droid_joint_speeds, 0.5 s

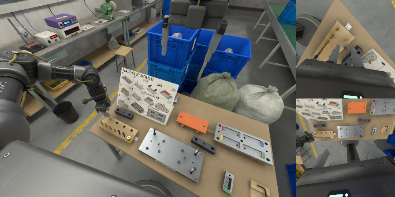R joints 157 -9 -134 88 -28 67 -160, 457 13 588, 0 0 -100, 0 -100 0, 110. L joints 87 52 -118 100 -60 -7 64, 467 405 119, 0 0 -100, 95 30 0, 36. Torso joints 864. Base. Camera 125 23 757, 63 19 -75, 29 -96 0

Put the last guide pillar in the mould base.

[0.00, 0.00, 0.00, 0.00, 0.00, 0.01, 0.00, 0.00, -0.11, -0.07, -0.09, -0.13, 0.18, -0.02, -0.05, 0.67, -0.003, 0.000, 0.000, 0.000]
